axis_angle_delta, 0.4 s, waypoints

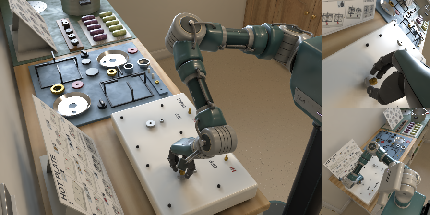R 490 -47 963, -1 0 -100, 27 -96 0, 24, tips 15 26 124, 24 66 125, 5 66 125, -10 41 60, -21 40 54. Base. Camera 818 529 1767, -32 -69 -65, -90 43 -2

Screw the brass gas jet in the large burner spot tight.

position: 0.0 -0.1 -0.1; rotation: 0.01 0.01 1.00 32.0; gripper: 2.7; thumb: 0.0 -0.1 0.0; index: 0.0 0.1 0.0; middle: 0.1 0.2 0.1; ring: 0.0 0.0 0.3; little: 0.0 -0.1 0.5
base: 0.0 0.0 0.0
